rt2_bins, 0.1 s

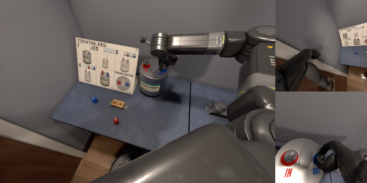R 452 -357 211, 2 -1 -100, 38 -92 2, 22, tips 10 28 124, 23 64 125, 7 66 125, -10 43 56, -22 42 51. L 344 355 611, 0 0 -100, -100 0 0, 96, tips 15 12 123, 21 -106 124, 4 -106 125, -13 -107 122, -28 -104 102. Base. Head -23 54. Camera 59 -27 660, 53 -23 -81, -40 -92 0

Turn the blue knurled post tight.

0 128 128 128 128 128 107 238 128 128 128 128 128 128 128 128 128 128 128 128 128 128 128 128 128 128 128 128 128 0 128 128 128 128 128 128 128 128 128 128 128 128 128 128 128 128 128 128 128 128
